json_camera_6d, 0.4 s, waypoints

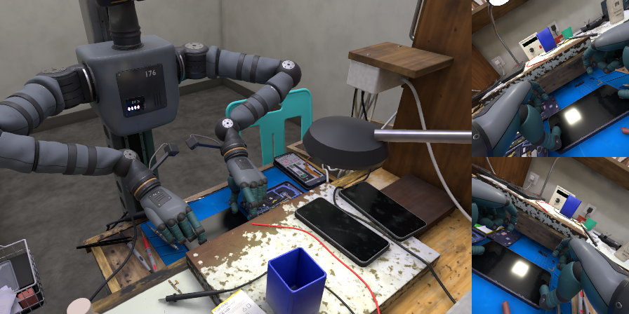R -89 177 743, 40 84 36, 58 7 -81, 41, tips 14 7 113, 15 83 114, 6 44 75, -10 41 66, -22 39 59. L 16 137 803, 2 99 13, -46 -11 88, 39, tips 15 -10 114, 15 -83 114, 6 -44 75, -10 -40 66, -22 -39 59. Camera 579, 0 -84 -54
{"right": {"position": [-0.089, 0.177, 0.743], "rotation": [0.708, -0.533, 0.463, 0.580, 0.066, -0.812], "gripper": 0.041, "thumb": [0.014, 0.007, 0.113], "index": [0.015, 0.083, 0.114], "middle": [0.006, 0.044, 0.075], "ring": [-0.010, 0.041, 0.066], "little": [-0.022, 0.039, 0.059]}, "left": {"position": [0.016, 0.137, 0.803], "rotation": [-0.886, 0.075, -0.458, -0.464, -0.110, 0.879], "gripper": 0.039, "thumb": [0.015, -0.010, 0.114], "index": [0.015, -0.083, 0.114], "middle": [0.006, -0.044, 0.075], "ring": [-0.010, -0.040, 0.066], "little": [-0.022, -0.039, 0.059]}}

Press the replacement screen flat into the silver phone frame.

{"right": {"position": [-0.129, 0.126, 0.711], "rotation": [0.708, -0.532, 0.464, 0.578, 0.061, -0.813], "gripper": 0.063, "thumb": [0.012, -0.008, 0.124], "index": [0.015, 0.102, 0.125], "middle": [0.006, 0.044, 0.075], "ring": [-0.010, 0.040, 0.066], "little": [-0.021, 0.039, 0.060]}, "left": {"position": [0.035, 0.056, 0.799], "rotation": [-0.886, 0.078, -0.458, -0.464, -0.103, 0.880], "gripper": 0.061, "thumb": [0.013, 0.008, 0.124], "index": [0.015, -0.099, 0.126], "middle": [0.006, -0.044, 0.075], "ring": [-0.010, -0.040, 0.065], "little": [-0.021, -0.039, 0.059]}}
